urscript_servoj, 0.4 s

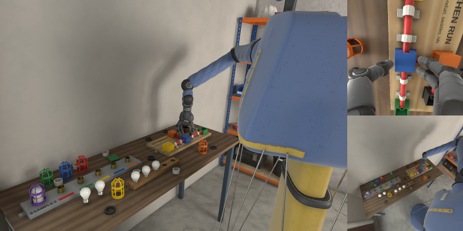R joints 78 81 -112 113 -60 -15 144, 486 -590 78, -1 -1 -100, 90 -45 -1, 60, tips 0 -41 176, 15 41 178, -15 41 178. Torso joints 912. Base. Camera 239 964 744, 21 -92 -32, -97 -23 5
servoj([1.3673, 1.4208, -1.9573, 1.9664, -1.0450, -0.2533, 2.5202])
rq_move(155)
set_thumb([0.000, -0.041, 0.176])
set_index([0.015, 0.041, 0.178])
set_middle([-0.015, 0.041, 0.178])
set_torso([0.912])
set_base([0.000, 0.000, 0.0000])

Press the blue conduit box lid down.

servoj([1.3660, 1.4415, -1.9368, 1.9882, -0.9891, -0.3645, 2.4960])
rq_move(143)
set_thumb([0.000, -0.045, 0.176])
set_index([0.015, 0.044, 0.178])
set_middle([-0.015, 0.044, 0.178])
set_base([0.000, 0.000, -0.0003])
